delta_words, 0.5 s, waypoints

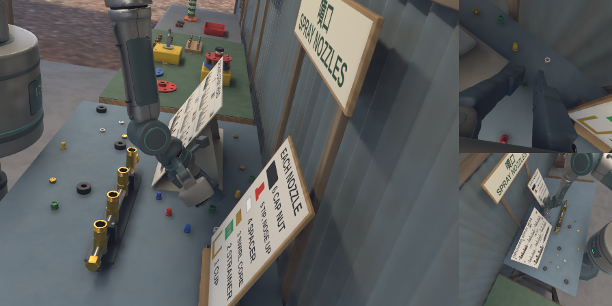R 64 578 820, 68 69 23, 38 -6 -92, 20. Base. Camera 1460, 8 48 87, 99 -16 0

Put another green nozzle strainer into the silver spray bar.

R down 6 away 2 tipaway 0 B500500500
